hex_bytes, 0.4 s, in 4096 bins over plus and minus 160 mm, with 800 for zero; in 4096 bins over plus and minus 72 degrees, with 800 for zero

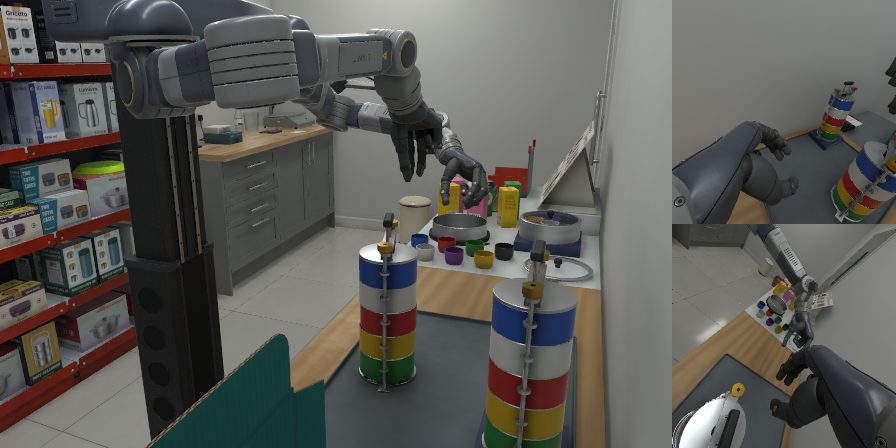R 131 192 963, 9 100 0, 42 -4 91, 27, tips 15 26 124, 24 67 125, 6 68 125, -10 40 66, -21 39 59. L 252 289 1122, -36 70 -61, -81 9 57, 32, tips 15 -23 124, 23 -70 125, 6 -70 125, -10 -41 66, -21 -39 59. Base. Camera 575, -1 29 96, 100 2 0

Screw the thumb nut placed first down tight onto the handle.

97E7DD7B982E86170CB97800800800800800800800800800800800800800800800800800800800800800AA2800800800800800800800800800800800800800800800800800800
